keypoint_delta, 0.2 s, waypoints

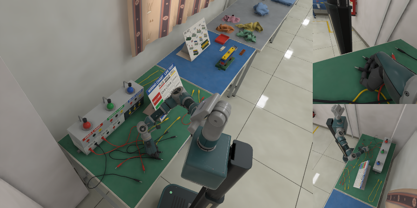R 72 1252 635, 45 89 4, 10 -1 -99, 1, tips 18 34 106, 18 58 108, 6 43 74, -10 40 66, -21 39 60. Base. Camera 1249, 4 76 65, 100 -5 0

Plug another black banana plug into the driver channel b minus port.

R501502501500500495499501504t501509495i502491495m500500497r500500497l501500497 B500500500
